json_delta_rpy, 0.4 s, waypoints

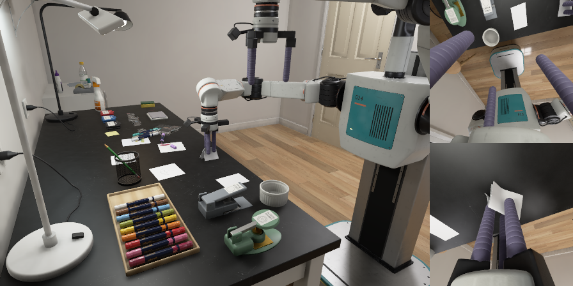R 615 -344 40, 0 0 -100, 33 -94 0, 20. L 591 -39 373, 0 0 -100, 0 -100 0, 116. Camera 1068 628 488, -41 -84 -36, -90 44 0

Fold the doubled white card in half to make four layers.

{"right": {"position": {"x": 0.6, "y": -2.1, "z": 1.4}, "rotation": {"roll": 0.1, "pitch": -0.3, "yaw": 0.0}, "grip": 0.08}, "left": {"position": {"x": 0.1, "y": -0.2, "z": -0.1}}}
